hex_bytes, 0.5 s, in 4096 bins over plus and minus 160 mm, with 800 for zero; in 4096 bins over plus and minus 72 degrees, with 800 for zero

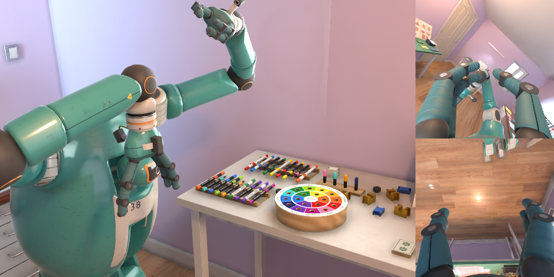R -143 430 894, 0 100 0, 60 0 80, 126, tips 0 -75 146, 12 74 147, -12 74 147. L -5 105 1089, -26 -13 -96, -70 -66 28, 23, tips 0 23 145, 12 -17 146, -12 -17 146. Base. Camera 764, -2 33 94, 100 5 0

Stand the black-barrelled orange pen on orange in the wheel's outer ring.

7FE7FC80180080080000080080080080080080080080080067144D44F8B180F624E548007847F28008267FF8008267FF800800800
